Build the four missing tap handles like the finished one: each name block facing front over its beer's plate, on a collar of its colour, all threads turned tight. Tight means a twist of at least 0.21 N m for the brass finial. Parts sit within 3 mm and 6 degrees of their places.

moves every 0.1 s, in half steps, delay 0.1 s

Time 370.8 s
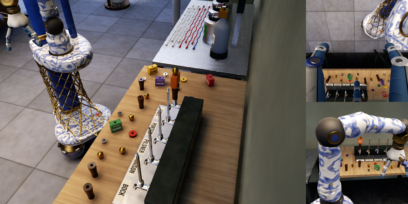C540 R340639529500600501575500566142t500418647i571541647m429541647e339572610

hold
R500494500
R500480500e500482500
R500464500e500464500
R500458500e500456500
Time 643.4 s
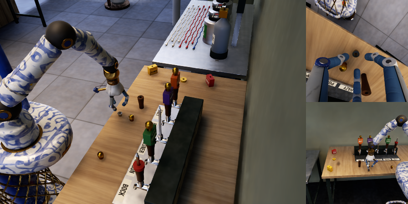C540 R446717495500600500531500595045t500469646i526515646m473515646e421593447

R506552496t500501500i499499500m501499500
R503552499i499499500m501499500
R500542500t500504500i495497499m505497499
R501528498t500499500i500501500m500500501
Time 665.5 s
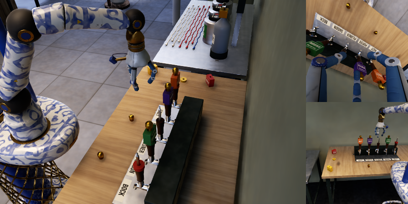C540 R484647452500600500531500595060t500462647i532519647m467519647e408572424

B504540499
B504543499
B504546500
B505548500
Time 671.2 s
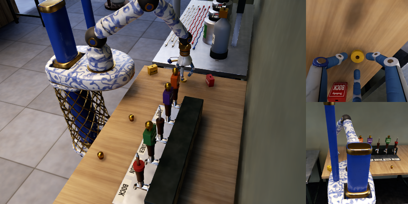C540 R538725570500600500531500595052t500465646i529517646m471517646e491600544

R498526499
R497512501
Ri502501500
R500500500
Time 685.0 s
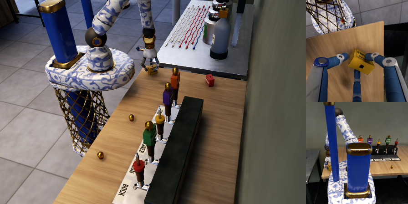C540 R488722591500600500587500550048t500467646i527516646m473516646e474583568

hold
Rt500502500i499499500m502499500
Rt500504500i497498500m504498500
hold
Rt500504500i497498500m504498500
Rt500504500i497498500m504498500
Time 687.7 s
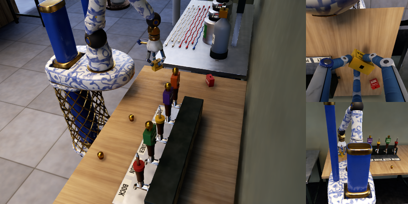C540 R496689553500600500576500565031t500477646i522512646m480511646e443565539

R507444415499488502500
R506444417500488500500
R502444415498488499500
R502444415497488501500
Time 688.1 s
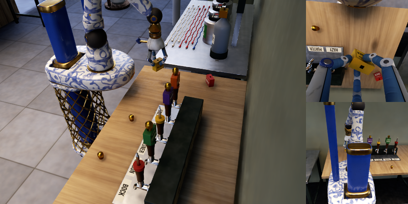C540 R498676534500600501570499572031t500478646i522512646m481511646e434563541

R503444413497488501500
R503444413498488499500
R502444415498488499500
R502446417497488501500
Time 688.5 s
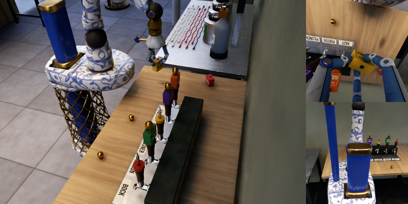C540 R498663515500600500563499578031t500478646i522512646m481511646e431562542

R501448414499488502500
R501448412500488500500
R501450412498488499500e502510453
R502452410497490501500
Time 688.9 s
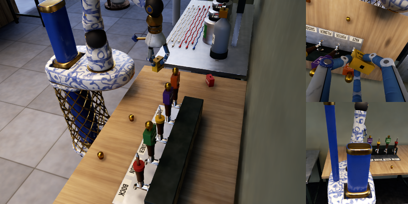C540 R499651496500600501555499583031t500478646i522512646m481511646e432563535

R503456409499490502500
R504464407500488500500
R503472404498488499500
R500482401498488499500
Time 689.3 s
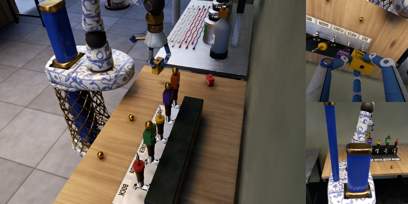C540 R499642475499600501548500588031t500478646i522512646m481511646e434567522

R503490400498488499500
R504500398498490499500
R503508400498490499500i489497496
R503516404498488499500
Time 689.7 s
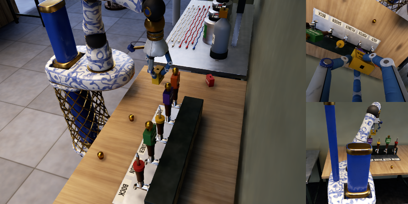C540 R500639453500600501540500592031t500478646i522512646m481511646e438576506

R502524410498488499500
R505522429498492499500
R502518453497494501500
R502510477
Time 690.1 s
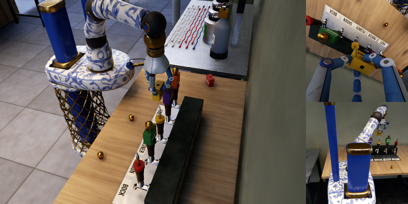C540 R500643433500600501532499595031t500478645i522513646m481512646e445589493

hold
hold
hold
hold
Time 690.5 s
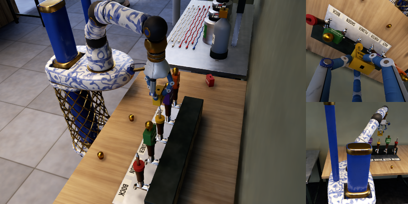C540 R500645430499600500531500595031t500478645i522513646m481512646e447592491

R502514501501496498500
R504528500501492498500
R504532500t500504498i489496496m512497495
R502530501500498500500
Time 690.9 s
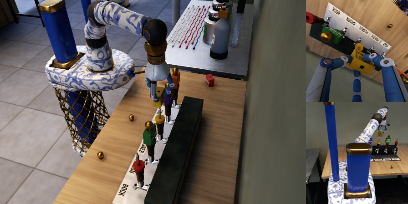C540 R501648430500600500528500596031t500478645i522513646m481512646e446592490

R500526500
R500526500
R500534500
R498538499
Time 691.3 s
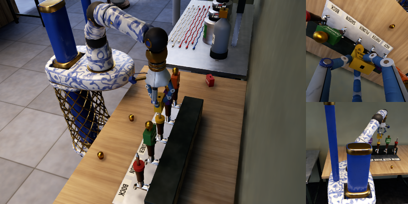C540 R501655430500600500527500596031t500478645i522513646m481512646e445592490

R499540497t500504499
R500540500
R500532500
R500522500t500503499i491497497m509498497
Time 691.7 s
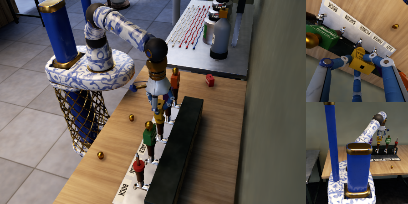C540 R501664430500600500527500596031t500478645i522513646m481512646e445593489

R500512500t500501499i497499499m503499499
Rt500499500i500501500m499500500
Rt500499500i501501500m499501500
Rt500498500i501501500m499501500
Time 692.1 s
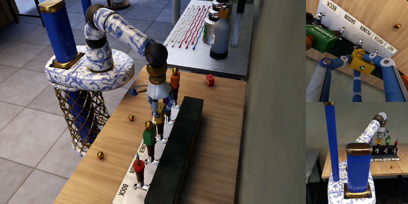C540 R501667430500600500527500596032t500477645i523513646m480512646e444594488

Rt500497500i502501500m498502500
Rt500496500i503502500m497502500
hold
Rt500497500i501501500m497502500
